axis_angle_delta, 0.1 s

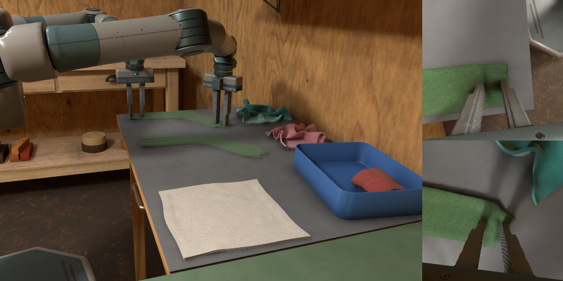R 739 -104 815, 0 0 -100, 44 -90 0, 27. L 502 109 815, 0 0 -100, -98 20 0, 29. Base. Camera 76 -1135 1203, 48 80 -35, 86 -51 3

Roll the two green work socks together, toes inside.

right position: 0.0 0.1 -0.1; rotation: -0.98 -0.22 0.01 0.1; gripper: 2.3
left position: 0.1 0.0 -0.1; gripper: 2.4
base: 0.0 0.0 0.0
